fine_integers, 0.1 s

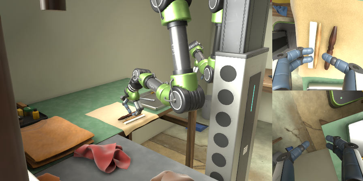R 344 -506 107, 0 -1 -100, 22 98 -1, 44, tips 0 -31 145, 12 30 147, -12 30 147. L 364 145 29, 0 0 -100, 100 -1 0, 20, tips 0 19 130, 12 -18 131, -12 -18 131. Base. Camera -468 974 534, 66 -69 -30, -72 -69 -1
34355,-50556,10652,3460,31210,-94,4352,0,-3088,14520,1152,2974,14655,-1151,2974,14655,36383,14508,2894,22262,22142,-80,1975,0,1887,12967,1152,-1815,13078,-1151,-1781,13061,0,0,0

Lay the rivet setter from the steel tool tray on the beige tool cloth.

34353,-50557,10652,3460,31211,-90,4337,0,-3115,14525,1152,2953,14600,-1151,2953,14600,36255,14618,5381,22275,22140,-96,1936,0,1894,12962,1152,-1826,13070,-1152,-1728,13053,10,-4,-1
